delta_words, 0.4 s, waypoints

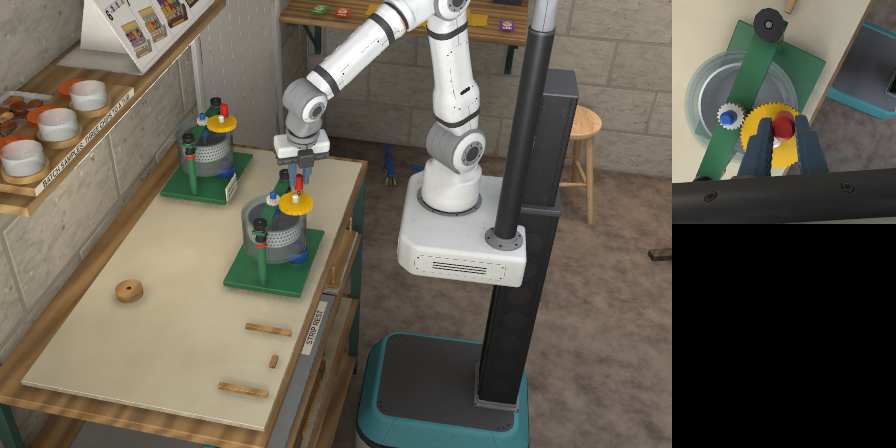R -70 926 1405, -8 97 22, 96 1 30, 18. Base. Camera 1166, 1 60 80, 100 -1 0

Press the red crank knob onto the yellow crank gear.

R down 21 away 1 tipaway 0 close 9 B500500500
